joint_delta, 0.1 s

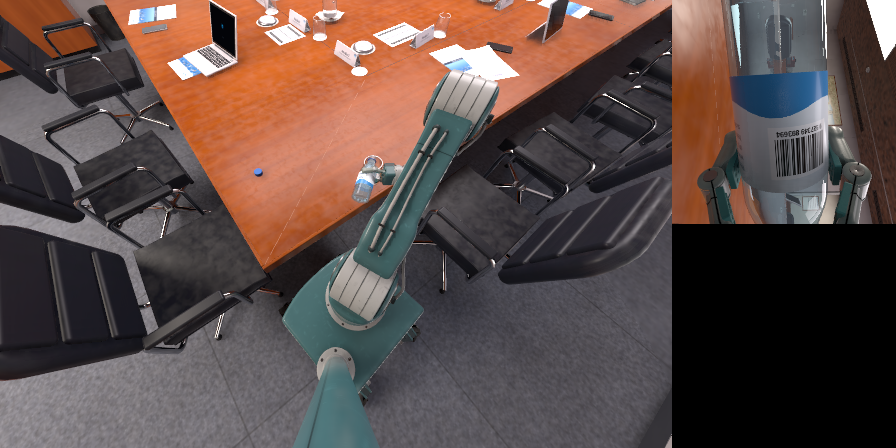R joints 76 52 111 -122 -99 104, 267 -290 122, 67 74 0, -1 1 100, 48. Camera -14 108 713, 33 -32 -89, -69 -72 0

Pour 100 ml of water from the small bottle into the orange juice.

R500500500500500501491
